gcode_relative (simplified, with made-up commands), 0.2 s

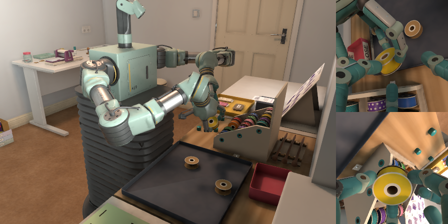R 480 -26 155, -1 63 -78, -26 75 61, 49, tips 0 -32 146, 28 16 147, -28 16 146. L 445 17 187, 40 -62 -67, -92 -29 -27, 52, tips 0 53 147, 22 -12 146, -21 -12 147. Base. Camera 862 -910 594, -51 77 -39, 83 55 1

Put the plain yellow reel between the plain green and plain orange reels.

T1 G91 G1 X-2.9 Y1.8 Z4.1 A2.2 B0.1 C1.1 S33.8
T2 G91 G1 X3.7 Y-7.4 Z-5.6 A0.0 B0.0 C0.0 S52.4
